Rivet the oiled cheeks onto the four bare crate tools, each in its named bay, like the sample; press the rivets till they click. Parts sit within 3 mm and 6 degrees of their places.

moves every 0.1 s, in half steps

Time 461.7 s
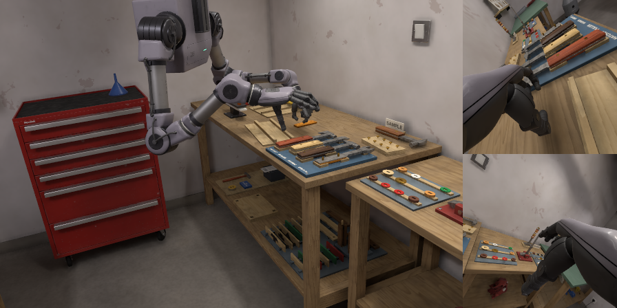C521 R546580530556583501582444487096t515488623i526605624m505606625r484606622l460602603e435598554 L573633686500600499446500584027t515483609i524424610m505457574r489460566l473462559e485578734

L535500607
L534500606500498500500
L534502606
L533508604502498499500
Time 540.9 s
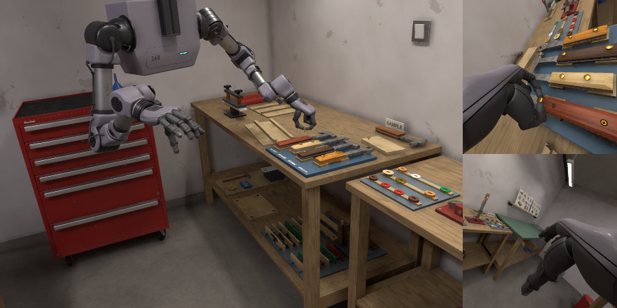C521 R465580494549583473565444448096t515488623i526605624m505606625r484606622l460602603e381598570 L570631647500600500407500538002t515466608i522444609m505455562r488458556l472460551e507559724

hold
hold
hold
hold
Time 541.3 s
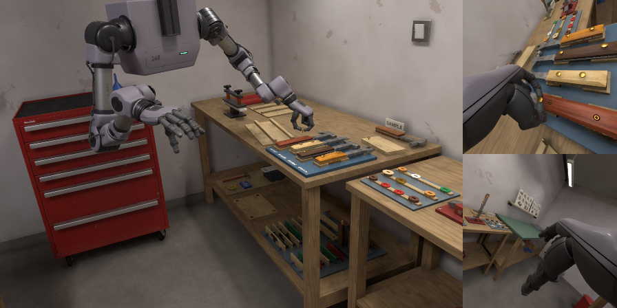C521 R465580494549583472565444448096t515488623i526605624m505606625r484606622l460602603e381598570 L569632647499600500407500537002t515466608i522444609m505455562r488458556l472460551e506559724

hold
hold
hold
L501500497
hold
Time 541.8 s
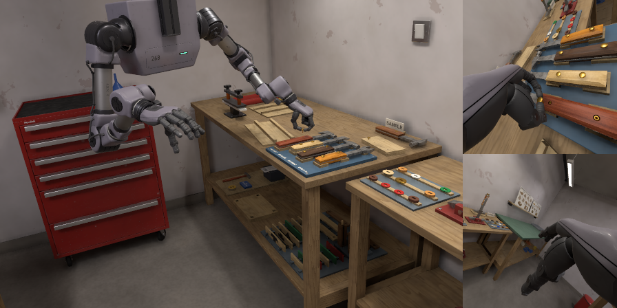C521 R465580494549583472565444448096t515488623i526605624m505606625r484606622l460602603e381598570 L569632647499600500407500538002t515466608i522444609m505455562r488458556l472460551e506559724

hold
hold
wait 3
L500512496
L500522491
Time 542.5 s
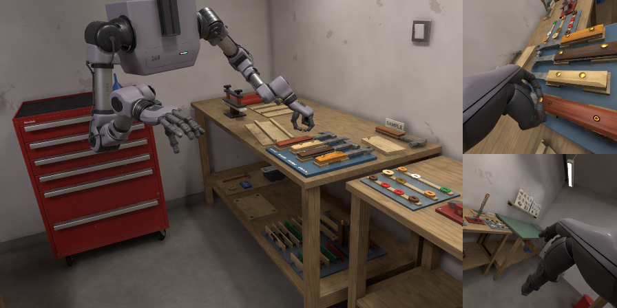C521 R465580494549583473565444448096t515488623i526605624m505606625r484606622l460602603e381598570 L569633647500600500407500538002t515466608i522444609m505455562r488458556l472460551e505562723

L499524489
L499516494
L500512500
L500508500
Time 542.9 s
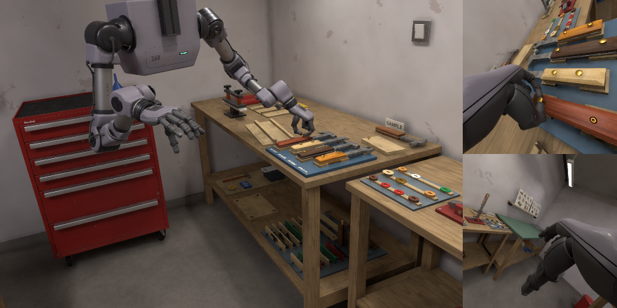C521 R465580494549583472565444448096t515488623i526605624m505606625r484606622l460602603e381598570 L569637645499600500407500538002t515466608i522444609m505455562r488458556l472460551e499569719

hold
L500502500
hold
hold
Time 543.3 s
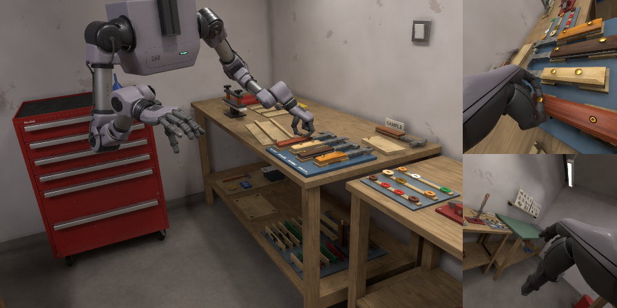C521 R465580494549583472565444448096t515488623i526605624m505606625r484606622l460602603e381598570 L569637645499600500407500538002t515466608i522444609m505455562r488458556l472460551e499570719

L500502500
L500506500
hold
hold
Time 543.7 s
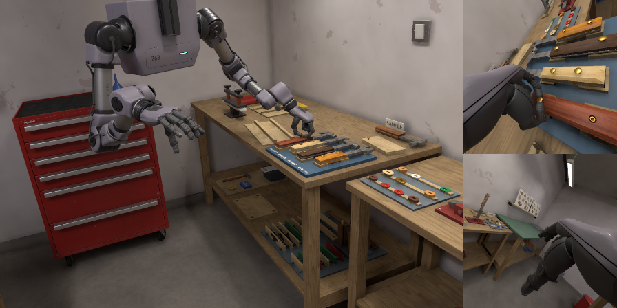C521 R465580494549583472565444448096t515488623i526605624m505606625r484606622l460602603e381598570 L569638645499600500407500537002t515466608i522444609m505455562r488458556l472460551e498570718

hold
Lt501496498i500503499r500499500
Lt500499500i500501500r500499500
Lt500501500i500500499r500501500
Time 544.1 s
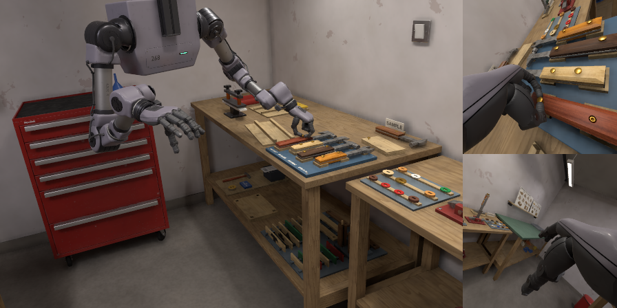C521 R465580494549583472565444448096t515488623i526605624m505606625r484606622l460602603e381598570 L569638645499600500407500537002t515466608i522444610m505455562r488457556l472460551e498570718

Li500500499r500501500
Lt500501500i500499500
Lt500501500i500499500
Lt500503500i500497500
